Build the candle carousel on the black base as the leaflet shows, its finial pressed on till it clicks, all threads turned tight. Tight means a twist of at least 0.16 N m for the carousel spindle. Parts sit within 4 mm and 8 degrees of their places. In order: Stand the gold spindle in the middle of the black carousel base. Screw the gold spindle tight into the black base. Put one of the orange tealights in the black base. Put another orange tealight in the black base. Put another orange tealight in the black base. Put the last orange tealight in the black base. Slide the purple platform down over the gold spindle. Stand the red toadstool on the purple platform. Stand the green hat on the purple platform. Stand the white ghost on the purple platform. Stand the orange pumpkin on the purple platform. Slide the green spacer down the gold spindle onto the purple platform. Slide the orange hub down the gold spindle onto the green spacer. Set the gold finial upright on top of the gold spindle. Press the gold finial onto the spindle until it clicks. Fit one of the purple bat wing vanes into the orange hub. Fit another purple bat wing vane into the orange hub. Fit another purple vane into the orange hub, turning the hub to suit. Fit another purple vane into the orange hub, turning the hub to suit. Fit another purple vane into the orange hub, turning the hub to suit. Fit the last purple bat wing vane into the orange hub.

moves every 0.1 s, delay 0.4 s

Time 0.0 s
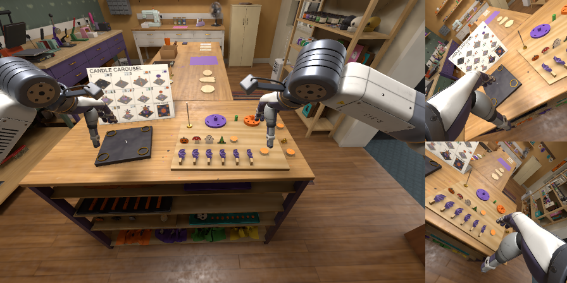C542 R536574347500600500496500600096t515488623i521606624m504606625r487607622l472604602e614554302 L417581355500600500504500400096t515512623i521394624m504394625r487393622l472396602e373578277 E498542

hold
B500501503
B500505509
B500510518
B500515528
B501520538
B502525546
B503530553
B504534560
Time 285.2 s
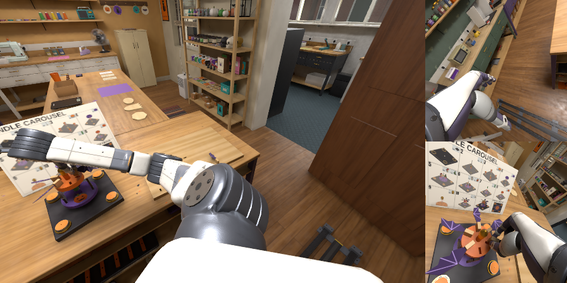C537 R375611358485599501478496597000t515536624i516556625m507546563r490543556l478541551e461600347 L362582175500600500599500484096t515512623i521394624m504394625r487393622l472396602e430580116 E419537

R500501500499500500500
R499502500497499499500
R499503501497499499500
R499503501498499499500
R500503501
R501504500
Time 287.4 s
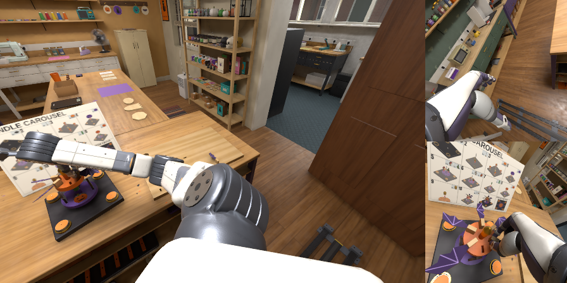C537 R374616358487599496470500595000t516536624i516556625m507545563r490543556l478541551e464602348 L362583175500600500599500484096t515512623i521394624m504394625r487393622l472396602e430580117 E419537

R495500505499475500500
R494501505500474500500
R494501505500474501500
R494501504500475501500
R494501503500477500500t501512496
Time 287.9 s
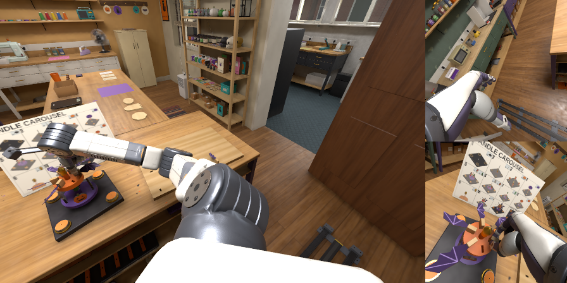C537 R372616361490599491436501577000t516536624i516556625m507545563r490543556l478541551e470599354 L362583175500600500599500484096t515512623i521394624m504394625r487393622l472396602e430580116 E419537

R493500503500479500500
R494500502499481500500
R495500501499485501500
R497501501500491501500
hold
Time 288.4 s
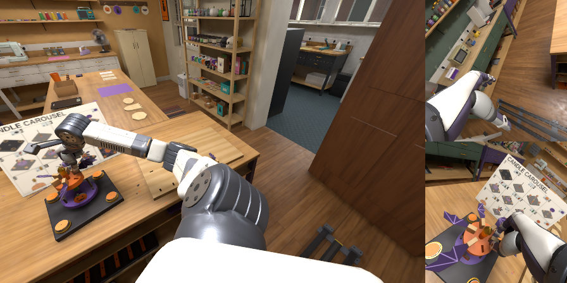C537 R369616363495599488410500543000t516536624i516556625m507545563r490543556l478541551e472596356 L362583175500600500599500484096t515512623i521394624m504394625r487393622l472396602e430580116 E419537

hold
hold
hold
hold
Re498504497
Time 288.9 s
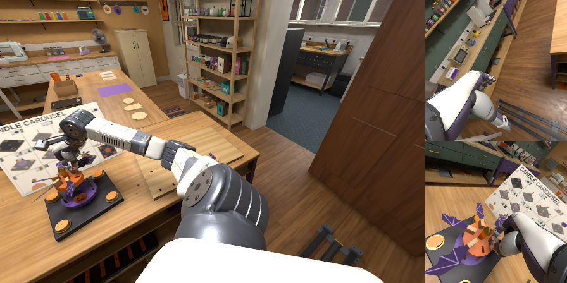C537 R368616363496599487405500530000t515536624i516556625m507545563r490543556l478541551e472595357 L362583175500600500599500484096t515512623i521394624m504394625r487393622l472396602e430580116 E419537

Re496506495
hold
hold
hold
Rt501507498i501493498
Rt500501500i500499500
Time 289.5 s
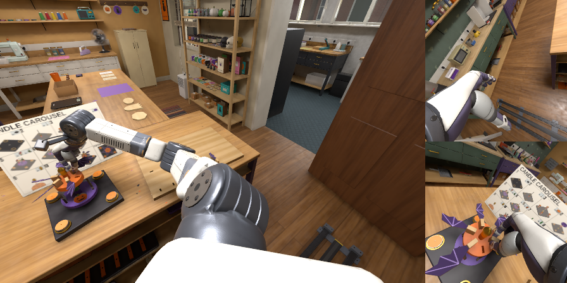C537 R368616363495599487405500530000t515536624i516556625m507545563r490543556l478541551e471596355 L362583175500600500599500484096t515512623i521394624m504394625r487393622l472396602e430580116 E419537

Rt500498500i500502500
Rt500496500i500503500
Rt500496500i499504500
hold
Ri499503500m500500503r500499502l501498502
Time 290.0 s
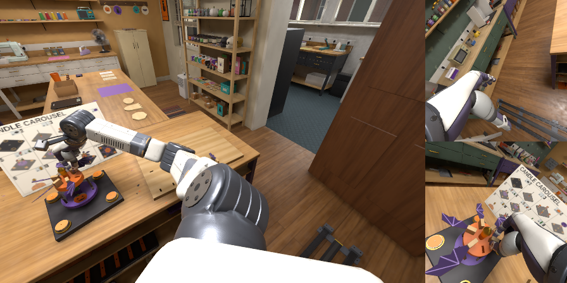C537 R368616363496599487405500530001t515535624i516557626m507545563r490543556l478541551e471596355 L362583175500600500599500484096t515512623i521394624m504394625r487393622l472396602e430580116 E419537

Ri500502500m500498507r500498506l500498505
Rt500499500m500497506r500498504l500498505
Ri500501500m499499506r500497504
R500496500m499501504r500499505
R501486501m500501504l501500502
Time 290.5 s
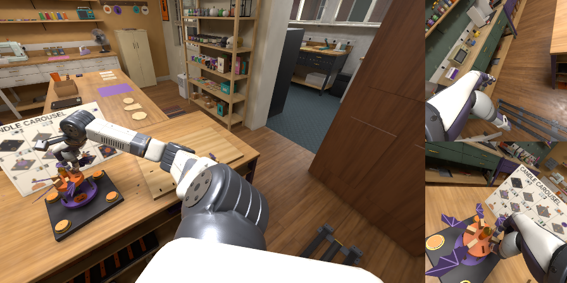C537 R368616363496599487405500530007t515531624i515562626m507545566r490542558l479540553e471596355 L362583175500600500599500484096t515512623i521394624m504394625r487393622l472396602e430580116 E419537

R505479503
R516481506m500500502r500500502
R530488511500499499500l500500502
R545496516500497500500
R556502519500495500500
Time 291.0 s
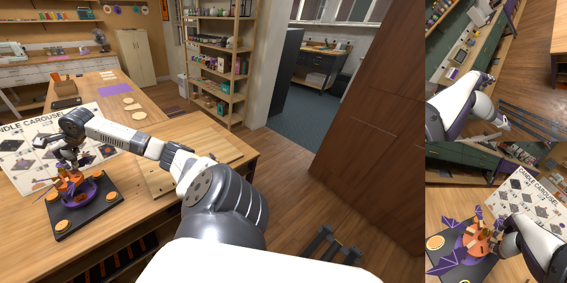C537 R369612363495599487405500530008t515531624i515563626m507544573r490540565l479539558e471595356 L362583175500600500599500484096t515512623i521394624m504394625r487393622l472396602e430580116 E419537

R560504520499493500500
R559504520499491500500e561488513
R556503518500490500500e556492506
R556504518500489500500e549501498
R558505519499487500500e542513491
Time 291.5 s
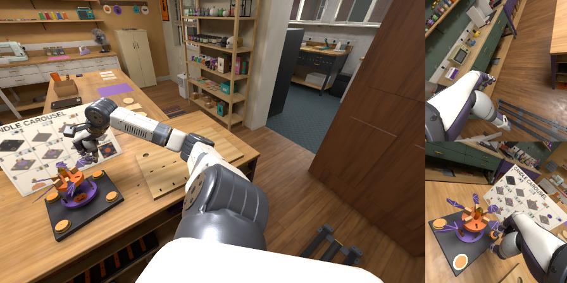C537 R392610371496599487403500524008t515531624i515563626m506544574r490540566l479539559e494591365 L362583175500600500599500484096t515512623i521394624m504394625r487393622l472396602e430580116 E419537

R561507521499486500500
R562509522500485500500
R562511521500484500500
R561514520499484500500
R561517521499484500500
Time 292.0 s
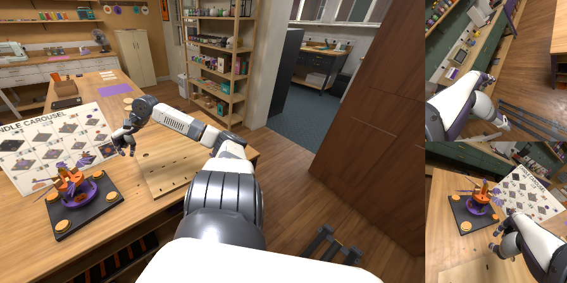C537 R421611381498599486400498504008t515531624i515563626m506544574r490540566l479539560e518594363 L362582175500600500599500484096t515512623i521394624m504394625r487393622l472396602e430580116 E419537

R561520521499485500500
R561522520500486500500
R560524520500487500500
R560524520500487500500e524489496
R559525519499488499500e527481498
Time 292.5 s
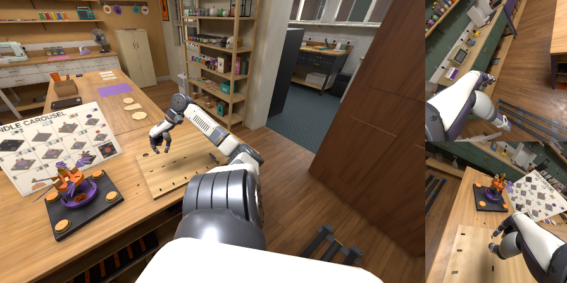C537 R452618391500599486403497477008t515531624i515563626m506544574r490540566l479539560e530602355 L362582175500600500599500484096t515512623i521394624m504394625r487393622l472396602e430580116 E419537

R559524519499490499500e525478500
R558523519500492500500e517485500
R557522519500494500500e514485501
R551521517500496500500e511484502
R542520514e507488502
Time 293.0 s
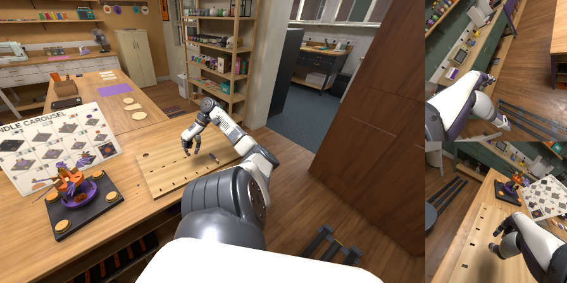C537 R482630401502599486410496457008t515531624i515563626m506544574r490540566l479539560e541597353 L362583175500600500599500484096t515512623i521394624m504394625r487393622l472396602e430580116 E419537

R525522507
R511525502
R502522499
R500516499
R500508499
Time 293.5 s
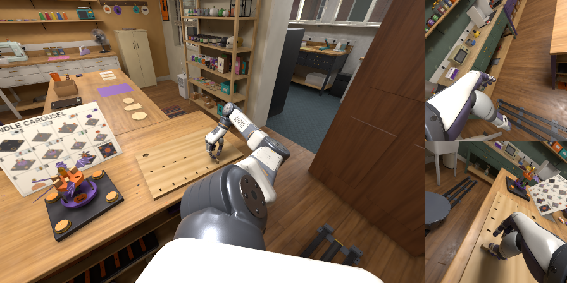C537 R505641408502599486412495452008t515531624i515563626m506544574r490540566l479539560e545591353 L362582175500600500599500484096t515512623i521394624m504394625r487393622l472396602e430580116 E419537

R500503500
hold
hold
hold
hold
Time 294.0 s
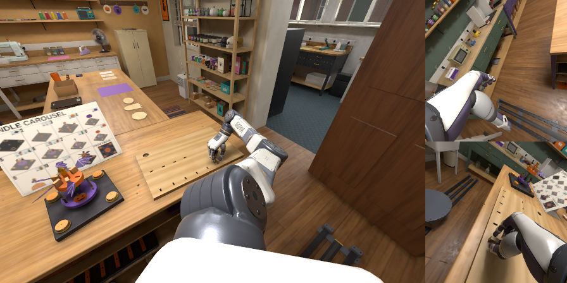C537 R506648408503599486413496452008t515531624i515563626m506544574r490540566l479539560e544593353 L362582175500600500599500484096t515512623i521394624m504394625r487393622l472396602e430580116 E419537

Re494510498
Re489517496
Re486519496
Re485517497
Re487513498
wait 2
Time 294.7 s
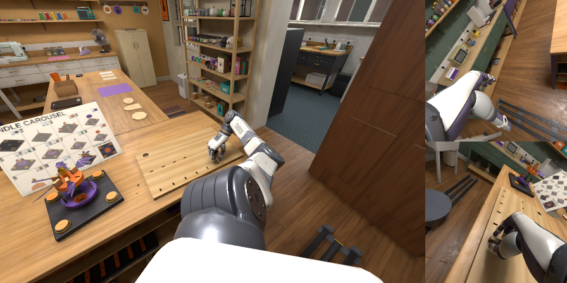C537 R506648408503599486412496452008t515531624i515563626m506544574r490540566l479539560e541599352 L362582175500600500599500484096t515512623i521394624m504394625r487393622l472396602e430580116 E419537

hold
Rt500504500i500494500
hold
Rt500504500i501493499
Rt500504500i501493499
Rt500504500i501494500
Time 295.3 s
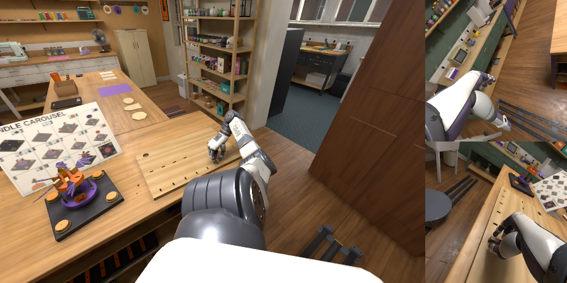C537 R506648408503599486413496452007t515531624i515562626m506544574r490540566l479539560e537602351 L362583175500600500599500484096t515512623i521394624m504394625r487393622l472396602e430580116 E419537

Rt500503499i500496499r500500499
Rt501508497i502491496m500500497r500500498l500501498
Rt501512495i502486493r500500497l501500497
R500498500i502488494m500500497r500500497l501501497
R500492500t501515496i502486495m500500497r500500497l501501497e505495501
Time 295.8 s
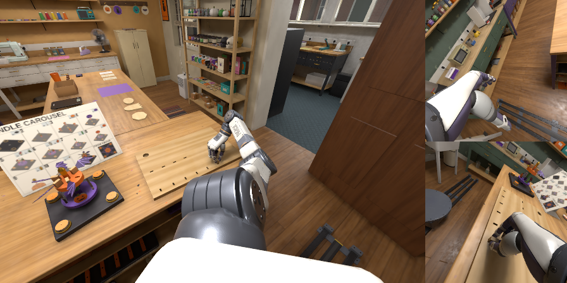C537 R506648408503599486413496452000t515535625i516557627m506544574r490540566l479539560e537602352 L362583175500600500599500484096t515512623i521394624m504394625r487393622l472396602e430580117 E419537

R499484499m500500497r500500497e511489502
R497476498t501514496m500500497r500500497l500500498e515484502
R488472495500501500500i503485494m500500497r500500497l500500498e514486501
R470474489500503500500e507497498
R454478483500506500500t502513496m500500497r500501497l500501498
